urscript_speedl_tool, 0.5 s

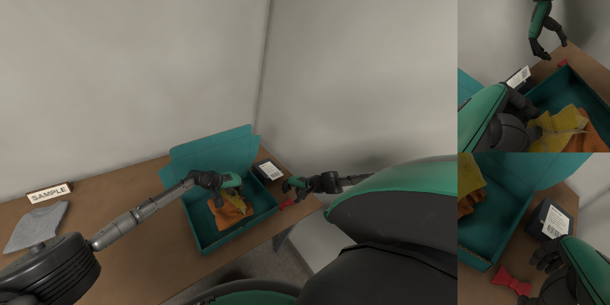R 280 599 385, 2 100 -4, -44 5 90, 47, tips 15 16 124, 21 78 125, 4 78 125, -13 79 122, -28 80 109. L 31 561 372, 16 98 10, -86 18 -48, 0, tips 14 -42 124, 24 -54 126, 2 -53 126, -13 -47 122, -27 -49 110. Base. Head -26 41. Camera 689, 0 66 75, 100 0 0

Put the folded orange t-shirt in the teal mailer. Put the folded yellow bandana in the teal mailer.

speedl(in_tool([0.000, 0.000, 0.000, 0.00, 0.00, 0.00]), a=5) # right
rq_move(131) # right
set_thumb([0.000, 0.000, 0.000]) # right
set_index([0.000, 0.000, 0.000]) # right
set_middle([0.000, 0.000, 0.000]) # right
set_ring([0.000, 0.000, 0.000]) # right
set_little([0.000, 0.000, 0.000]) # right
speedl(in_tool([0.000, 0.051, 0.030, 0.06, 0.00, 0.00]), a=5) # left
rq_move(255) # left
set_thumb([0.000, 0.000, 0.000]) # left
set_index([0.000, 0.000, 0.000]) # left
set_middle([0.000, 0.000, 0.000]) # left
set_ring([0.000, 0.000, 0.000]) # left
set_little([0.000, 0.000, 0.000]) # left
set_base([0.000, 0.000, 0.000])
set_head([0.00, 0.00])
